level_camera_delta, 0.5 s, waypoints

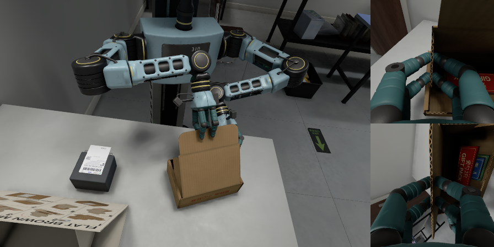R 125 523 418, 21 70 -68, -20 72 67, 0, tips 19 -3 129, 19 9 130, -19 10 129, -19 -3 129. L 242 631 436, 28 39 -88, -95 -2 -31, 0, tips 18 6 130, 19 -7 130, -19 -8 130, -19 5 131. Base. Camera 770, 8 75 66, 99 -11 0

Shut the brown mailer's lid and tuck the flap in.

R495516515484500495501t500520486i500467476m500469480r500530476 L501501500501499501501t500478487i500533476m500536473r500468476 B500500500
